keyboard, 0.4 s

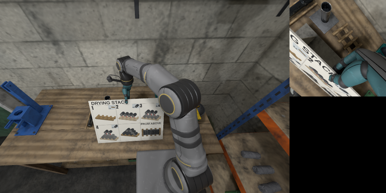R -99 505 385, 3 72 -69, -3 69 72, 0, tips 13 32 104, 18 42 105, 5 43 105. Base. Head -3 50. Camera 761, 0 77 64, 100 0 0

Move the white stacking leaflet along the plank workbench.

> a10 r11 s46 thumb 0 1 0
